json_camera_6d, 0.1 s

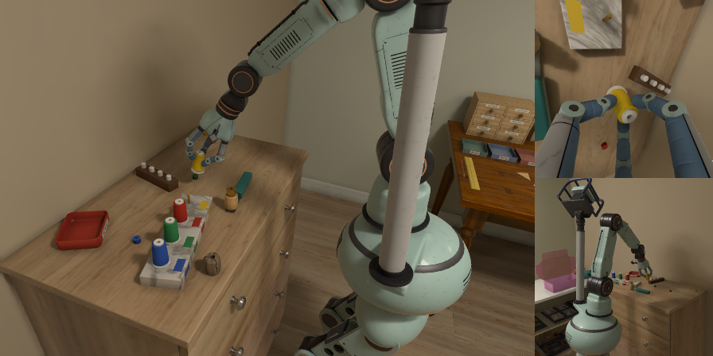R -180 -56 951, -52 70 49, -70 -68 23, 24, tips 0 -19 147, 17 10 146, -18 10 146. Base. Camera 563, 6 -85 -52
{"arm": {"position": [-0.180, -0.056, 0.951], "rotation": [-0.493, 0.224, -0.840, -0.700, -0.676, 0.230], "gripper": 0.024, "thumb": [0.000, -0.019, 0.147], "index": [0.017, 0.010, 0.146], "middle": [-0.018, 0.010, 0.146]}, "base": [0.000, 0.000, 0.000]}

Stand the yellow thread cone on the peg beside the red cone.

{"arm": {"position": [-0.183, -0.036, 0.902], "rotation": [-0.388, 0.249, -0.888, -0.763, -0.627, 0.158], "gripper": 0.009, "thumb": [0.000, -0.007, 0.141], "index": [0.004, 0.002, 0.139], "middle": [-0.004, 0.003, 0.139]}, "base": [0.000, 0.000, 0.000]}
